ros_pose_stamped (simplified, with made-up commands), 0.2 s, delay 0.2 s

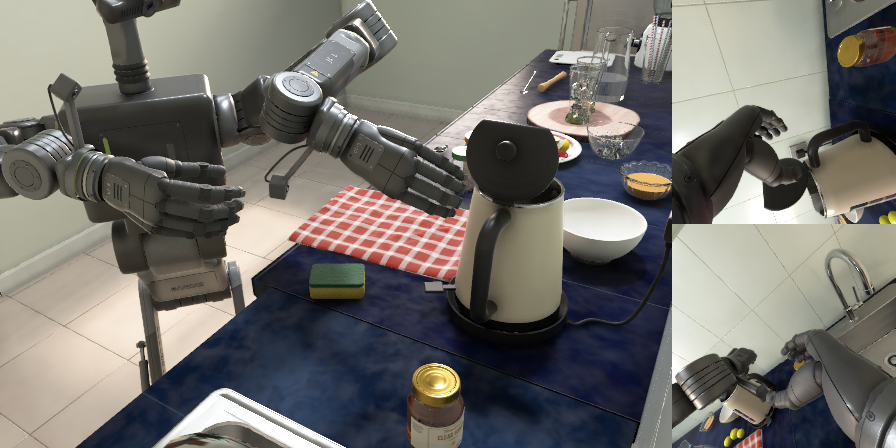R 537 137 351, -19 95 -23, 98 19 -2, 64, tips 15 7 125, 21 86 126, 4 87 125, -12 87 122, -28 89 109. L 546 409 293, -17 81 -55, -98 -20 1, 61, tips 15 -9 125, 21 -84 125, 4 -85 125, -12 -85 122, -28 -87 109. Camera 1199 135 654, -85 18 -50, 24 97 -5
right_pose: {position: {x: 0.5372, y: 0.1374, z: 0.3507}, orientation: {x: -0.503, y: -0.602, z: -0.388, w: 0.484}}
right_gripper: {position: 0.0640}
right_thumb: {thumb_x: 0.0153, thumb_y: 0.0075, thumb_z: 0.1250}
right_index: {index_x: 0.0210, index_y: 0.0863, index_z: 0.1257}
right_middle: {middle_x: 0.0040, middle_y: 0.0866, middle_z: 0.1254}
right_ring: {ring_x: -0.0124, ring_y: 0.0875, ring_z: 0.1217}
right_little: {little_x: -0.0275, little_y: 0.0890, little_z: 0.1091}
left_pose: {position: {x: 0.5460, y: 0.4090, z: 0.2928}, orientation: {x: -0.680, y: 0.561, z: 0.370, w: 0.294}}
left_gripper: {position: 0.0605}
left_thumb: {thumb_x: 0.0153, thumb_y: -0.0090, thumb_z: 0.1245}
left_index: {index_x: 0.0209, index_y: -0.0844, index_z: 0.1255}
left_middle: {middle_x: 0.0041, middle_y: -0.0847, middle_z: 0.1251}
left_ring: {ring_x: -0.0124, ring_y: -0.0850, ring_z: 0.1216}
left_little: {little_x: -0.0276, little_y: -0.0869, little_z: 0.1091}

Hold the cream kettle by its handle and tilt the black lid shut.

right_pose: {position: {x: 0.5441, y: 0.1420, z: 0.3408}, orientation: {x: -0.455, y: -0.563, z: -0.433, w: 0.537}}
right_gripper: {position: 0.0645}
right_thumb: {thumb_x: 0.0154, thumb_y: 0.0071, thumb_z: 0.1250}
right_index: {index_x: 0.0210, index_y: 0.0865, index_z: 0.1257}
right_middle: {middle_x: 0.0040, middle_y: 0.0868, middle_z: 0.1254}
right_ring: {ring_x: -0.0125, ring_y: 0.0873, ring_z: 0.1217}
right_little: {little_x: -0.0272, little_y: 0.0887, little_z: 0.1091}
left_pose: {position: {x: 0.5794, y: 0.4159, z: 0.2680}, orientation: {x: -0.666, y: 0.537, z: 0.403, w: 0.325}}
left_gripper: {position: 0.0609}
left_thumb: {thumb_x: 0.0154, thumb_y: -0.0087, thumb_z: 0.1245}
left_index: {index_x: 0.0209, index_y: -0.0846, index_z: 0.1255}
left_middle: {middle_x: 0.0041, middle_y: -0.0849, middle_z: 0.1251}
left_ring: {ring_x: -0.0125, ring_y: -0.0847, ring_z: 0.1216}
left_little: {little_x: -0.0270, little_y: -0.0868, little_z: 0.1087}
